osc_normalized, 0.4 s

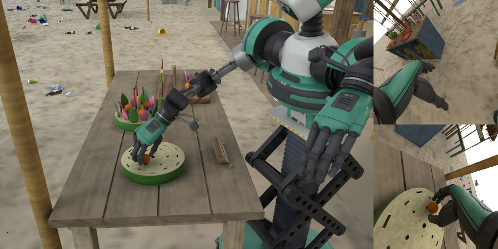R 561 -107 40, 16 -30 -94, 90 43 1, 38, tips 15 20 124, 24 74 126, 6 73 126, -10 41 62, -21 39 56. L 349 401 281, -1 0 -100, -94 -34 0, 96, tips 15 12 123, 21 -106 124, 4 -106 125, -13 -107 122, -28 -104 102. Base. Camera 785 767 612, -35 -82 -45, -92 39 0

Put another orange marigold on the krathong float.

[0.001, 0.001, 0.071, 0.000, 0.000, 0.000, 0.08, 0.000, 0.000, 0.000, 0.000, 0.000, 0.000, 0.000, -0.002, -0.006, 0.000, -0.001, 0.010, -0.001, 0.000, 0.009, 0.000, 0.000, 0.000, 0.000, 0.000, 0.000, -1.00, 0.000, 0.000, 0.000, 0.000, 0.000, 0.000, 0.000, 0.000, 0.000, 0.000, 0.000, 0.000, 0.000, 0.000, 0.000, 0.000, 0.000, 0.000]
